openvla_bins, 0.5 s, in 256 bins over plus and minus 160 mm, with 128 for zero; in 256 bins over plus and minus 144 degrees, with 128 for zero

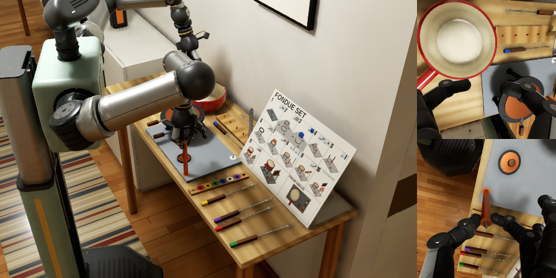R -82 12 1649, 1 81 59, 66 -45 60, 11, tips 0 -16 145, 23 78 145, 0 13 146, -23 78 145. L -49 -292 1989, 27 88 40, 35 30 -89, 40, tips 0 30 129, 23 -102 129, 0 -28 131, -23 -99 132. Base. Camera 1135, -1 -81 -59

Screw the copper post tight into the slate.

127 127 128 128 95 104 35 128 123 129 128 128 128 128 135 129 128 128 128 128 128 128 128 128 128 82 128 128 128 128 128 128 128 128 128 128 128 128 128 128 128
